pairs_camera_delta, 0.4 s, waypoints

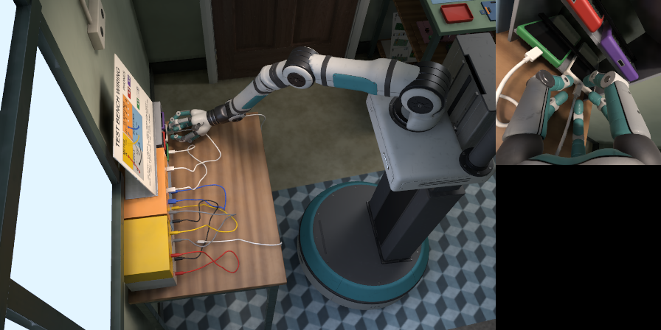R -281 -129 1846, -93 29 24, -9 -79 61, 36, tips 0 -26 147, 25 -8 146, 15 21 147, -15 21 146, -25 -9 146. Base. Camera 2360, 0 -50 -87

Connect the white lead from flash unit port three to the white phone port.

position x=+52 y=-23 z=-27 rotation rx=+0.3 ry=+2.2 rz=-1.2 grip=+3 thumb thumb_x=+0 thumb_y=-1 thumb_z=+0 index index_x=+2 index_y=+0 index_z=+0 middle middle_x=+1 middle_y=+2 middle_z=+0 ring ring_x=-1 ring_y=+1 ring_z=+0 little little_x=-9 little_y=-2 little_z=+1 | base forward=+0 left=+0 turn_left=+0.0
